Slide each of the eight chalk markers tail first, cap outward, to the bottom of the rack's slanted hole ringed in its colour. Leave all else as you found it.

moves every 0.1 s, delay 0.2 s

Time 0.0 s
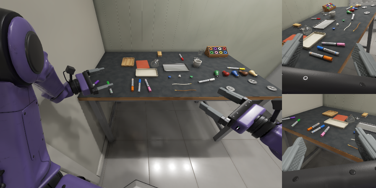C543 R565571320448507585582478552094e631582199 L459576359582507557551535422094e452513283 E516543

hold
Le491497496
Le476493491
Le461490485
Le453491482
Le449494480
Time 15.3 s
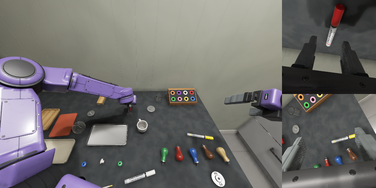C543 R593578314491580559591530473094e631562209 L482635369502586552400501502046e417543310 E516543

hold
L498509498
L497517495499500500500
L497526492
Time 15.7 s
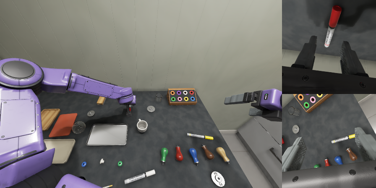C543 R593579314491580559591530473094e631562209 L481636368501586550400500502046e416544310 E516543

L498527492
L499525492
L499519494500500500486
L499513495
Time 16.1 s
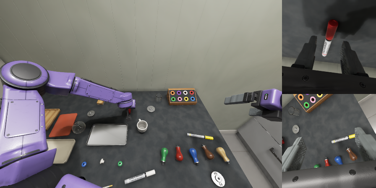C543 R593579314491580559591530473094e631562209 L480643366501587550400500502046e417546312 E516543

L499508497
hold
L500502499
hold
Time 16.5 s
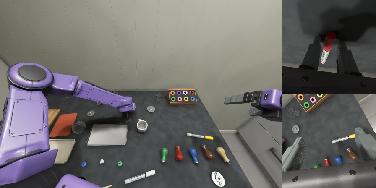C543 R593579314491580559591530473094e631562209 L480648364501587550400500502032e418549314 E516543

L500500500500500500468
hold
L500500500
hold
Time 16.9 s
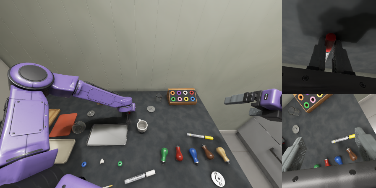C543 R593579314491580559591530473094e631562209 L480649364501587549400500502016e418549314 E516543

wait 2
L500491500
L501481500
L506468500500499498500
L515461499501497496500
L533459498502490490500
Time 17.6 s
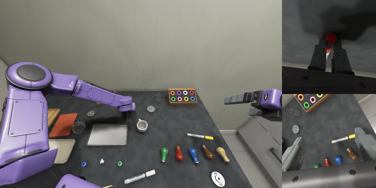C543 R593579314491581559591530473094e631562209 L480646364501587550400500502016e417548313 E516543

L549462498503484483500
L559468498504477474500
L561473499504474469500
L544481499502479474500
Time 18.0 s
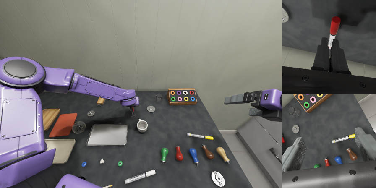C543 R593578314491580559591530473094e631562210 L489633364505586552401510493000e419543311 E516543

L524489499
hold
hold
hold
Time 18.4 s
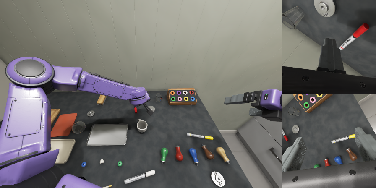C543 R593579314491580559591530473094e631562209 L505626363515581556412537470000e423544313 E516543

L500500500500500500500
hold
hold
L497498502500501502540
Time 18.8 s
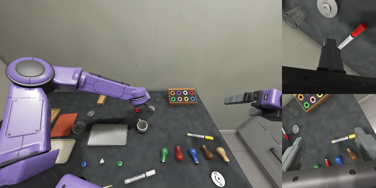C543 R593579314491580559591530473094e631562209 L505626363516581556413539470000e423545313 E516543

L493498505499502504540
L487504509498504510537
L482512511496507517500
L479519513496509522500
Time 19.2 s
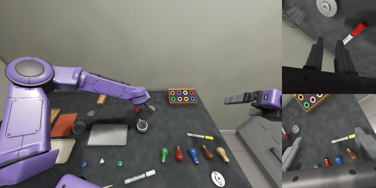C543 R593579314491580559591530473094e631562209 L504625364515581556412537471039e423544313 E516543

L478520513495510524500
L480519512496509521500
L483517510497507517500
L489514507498504510500
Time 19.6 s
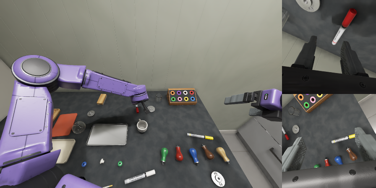C543 R593579314491580559591530473094e631562209 L498630368502586552404516478046e428543314 E516543

L494511504499502505500
L498507502
L499504500
hold
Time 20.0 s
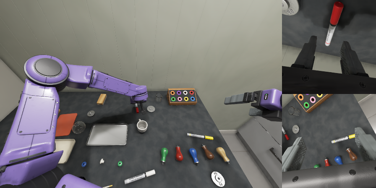C543 R593579314491580559591530473094e631562209 L494635371492587549401501484046e432544315 E516543

hold
hold
hold
L500507496
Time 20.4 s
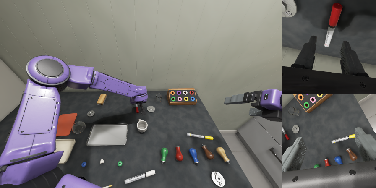C543 R593579314491580559591530473094e631562209 L493637371492587549401500484046e433544316 E516543

L500515492
L499523488
L500525487
L500523488
L501519491500500500486
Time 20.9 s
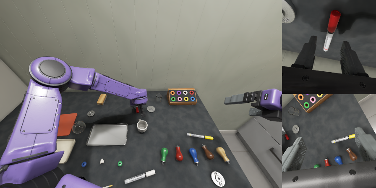C543 R593579314491580559591530473094e631562209 L493639369492587549401500484046e433545316 E516543

L500513495
L500509497
hold
hold
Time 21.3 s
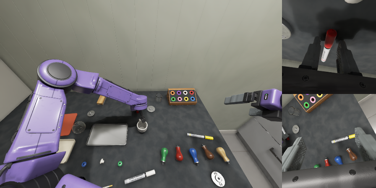C543 R593579314491580559591530473094e631562209 L493647366492587549401500484032e435548318 E516543

hold
L500500500500500500468
hold
hold
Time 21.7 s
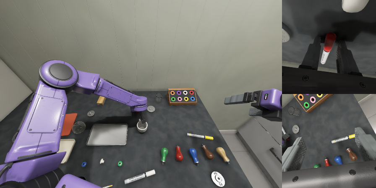C543 R593579314491580559591530473094e631562209 L493648365492587549401500484032e435549318 E516543

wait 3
L500491500
L501481500500500499500
L507467499501499498500
L515459498501496495500
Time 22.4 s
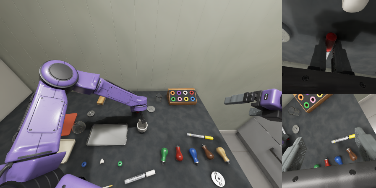C543 R593579314491580559591530473094e631562209 L493648365492587549401500484016e435548318 E516543

L532457498504489487500
L548460498506482477500
L557466498507476469500
L558470498507474464500
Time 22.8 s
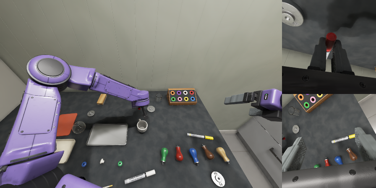C543 R593579314491580559591530473094e631562209 L498636365495586550402506480016e434543315 E516543

L557473497506473460500e505513507
L556474497504473458500e505516508
L556474497502474457500e507519509
L557474497499475456500
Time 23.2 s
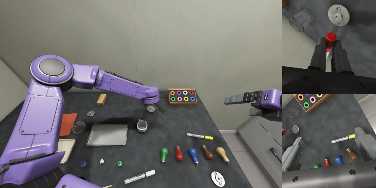C543 R593579314491580559591530473094e631562209 L514626364508582557417537458016e437544316 E516543

L558474497497477456500
L558474497495478455500
L558474497493479454500
L558475496491480454500
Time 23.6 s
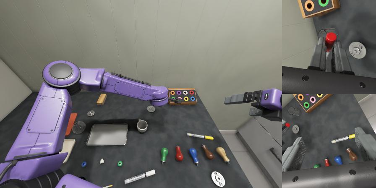C543 R593578314491580559591530473094e631562209 L536616363530571564467571437016e440550319 E516543

L559474496489482454500
L560474497488485455500
L559476498489489462500
L555481500492492471500
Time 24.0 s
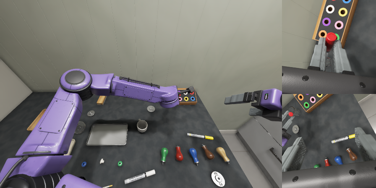C543 R593578314491580559591530473094e631562209 L555608362548557567521567429016e447559322 E516543

L543492505495496482500
L530503509
L517509511
L508510510500500499500
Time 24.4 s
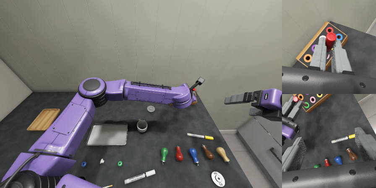C543 R593578314491580559591530473094e631562209 L574601362559545567550545426016e458568322 E516543

L503507506
hold
hold
hold
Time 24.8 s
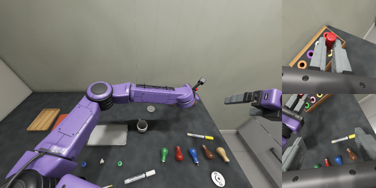C543 R593578314491580559591530473094e631562209 L578604365560543567552543426016e462572321 E516543

L506500504501501498500
L513499508503502496500
L522498514505504494500
L530498517506505492500
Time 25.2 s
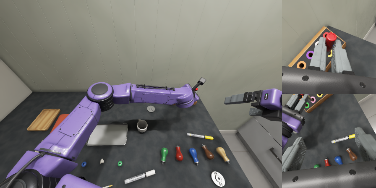C543 R593578314491580559591530473094e631562209 L579604366561542567552543426016e462572321 E516543

L534498521507506491500
L534500521507506490500
L527503519507505491500
L519506516506504493500
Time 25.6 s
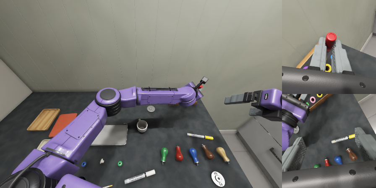C543 R593578314491580559591530473094e631562209 L589603372568532566552543426016e469577319 E516543

L510508511
L504508507
L500506503
L499503502500500499500
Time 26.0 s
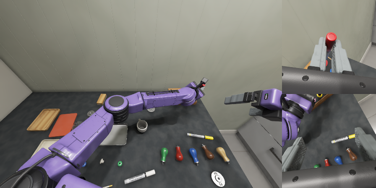C543 R593578314491580559591530473094e631562209 L595605377572524565552544426016e476584315 E516543

hold
hold
hold
hold
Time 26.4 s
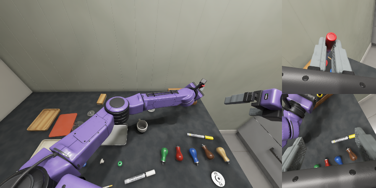C543 R593578314491580559591530473094e631562209 L595607378573523565552543426016e476585315 E516543

L500501501
L500503502
L500505503
L499506503
L499506503
L499506503
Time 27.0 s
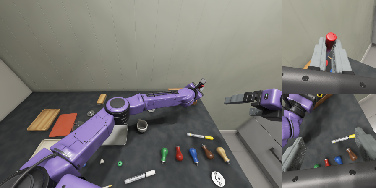C543 R593578314491580559591530473094e631562209 L596607378573523565552543426016e477586315 E516543

L500506503
L500506503
L500506503
L500506504
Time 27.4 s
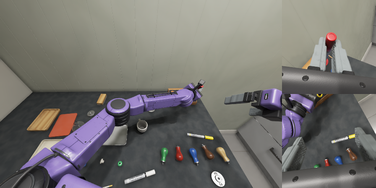C543 R593578314491580559591530473094e631562209 L595610380573523565552543426016e477587314 E516543

L500506503
L500506503
L499506504
L499506504
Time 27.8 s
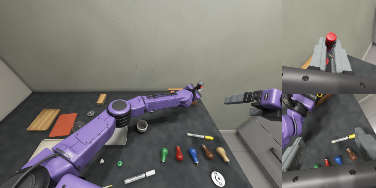C543 R593578314491580559591530473094e631562209 L595612381573523565552543426016e478588313 E516543

L499506504
L500506503
L500506503
L500506503
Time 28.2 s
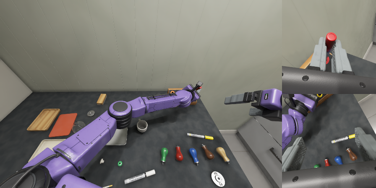C543 R593578314491580559591530473094e631562209 L595614382573523565552543426016e479590313 E516543

L500506504
L500506504
L499506504
L499506503
